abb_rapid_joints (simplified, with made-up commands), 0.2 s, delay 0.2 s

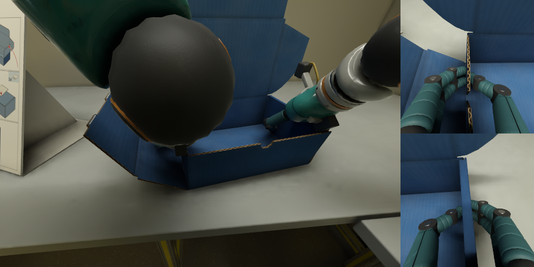R joints 56 69 -68 125 -153 67 -13, 484 -241 847, 64 0 -77, 7 -100 6, 4, tips 0 -13 143, 12 8 146, -12 8 146. L joints 114 17 -122 112 -138 73 54, 461 0 854, 73 3 -68, 5 -100 0, 0, tips 0 7 144, 12 -8 146, -12 -7 147. Torso joints 474. Base. Head -7 35. Camera 193 -11 1044, 82 -11 -57, -13 -99 0
T_ROB_R: MoveAbsJ [56.0,69.4,-67.6,124.8,-153.0,66.7,-13.2], v10, fine, tool0;
T_ROB_R: g_MoveTo 3.6;
T_ROB_R: Set_thumb [0.0,-12.7,143.3];
T_ROB_R: Set_index [11.5,8.0,145.6];
T_ROB_R: Set_middle [-11.5,8.0,146.0];
T_ROB_L: MoveAbsJ [114.2,16.9,-121.5,112.1,-138.1,73.2,54.3], v10, fine, tool0;
T_ROB_L: g_MoveTo 0.0;
T_ROB_L: Set_thumb [0.0,7.0,143.9];
T_ROB_L: Set_index [11.5,-7.5,145.7];
T_ROB_L: Set_middle [-11.5,-6.7,146.9];
Set_torso [474.3];
Set_base [0.0,0.0,0.0];
Set_head [-7.5,34.8];

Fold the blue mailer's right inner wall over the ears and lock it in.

T_ROB_R: MoveAbsJ [54.3,68.4,-68.2,124.3,-157.4,66.5,-11.3], v100, fine, tool0;
T_ROB_R: g_MoveTo 0.0;
T_ROB_R: Set_thumb [0.0,1.1,136.9];
T_ROB_R: Set_index [11.5,-3.3,140.8];
T_ROB_R: Set_middle [-11.5,-4.9,140.2];
T_ROB_L: MoveAbsJ [115.0,17.0,-121.0,112.1,-137.0,73.6,54.1], v30, fine, tool0;
T_ROB_L: Set_thumb [0.0,-8.9,135.4];
T_ROB_L: Set_index [11.5,5.5,139.5];
T_ROB_L: Set_middle [-11.5,8.4,139.4];
Set_torso [472.1];
Set_base [-0.1,0.1,0.0];
